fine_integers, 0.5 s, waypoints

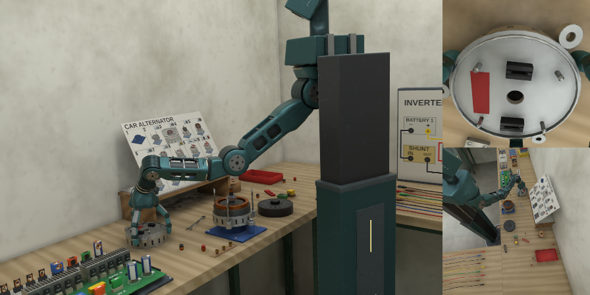R 295 538 31, 0 0 -100, -98 -22 0, 128, tips 0 -73 153, 62 36 153, -63 36 153. Base. Camera -1051 967 552, 86 -47 -18, -49 -87 -6
29491,53808,3067,-24483,19660,1,12791,0,-7260,15302,6186,3571,15258,-6299,3637,15266,0,0,0

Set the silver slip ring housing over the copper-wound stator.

29311,53366,9704,-25601,18244,-27,11291,0,-2355,14868,-32,19,13558,-37,59,13762,3,0,5
